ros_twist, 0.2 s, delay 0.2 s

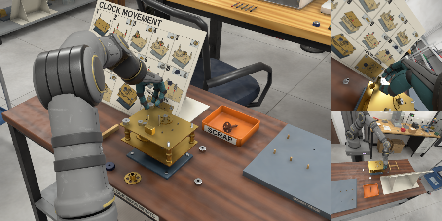R 504 288 119, 0 0 -100, 97 -23 0, 17, tips 9 26 104, 21 55 105, 5 56 105. Base. Camera -143 -296 702, 63 52 -57, 63 -78 -1

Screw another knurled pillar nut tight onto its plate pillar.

twist: {linear: {x: 0.029, y: -0.097, z: 0.078}, angular: {x: -0.01, y: 0.00, z: 0.54}}
gripper: {position: 0.024}
thumb: {thumb_x: 0.005, thumb_y: 0.005, thumb_z: 0.000}
index: {index_x: -0.005, index_y: -0.012, index_z: 0.000}
middle: {middle_x: 0.000, middle_y: 0.000, middle_z: 0.000}
cmd_vel: {linear: {x: 0.000, y: 0.000}, angular: {z: 0.00}}
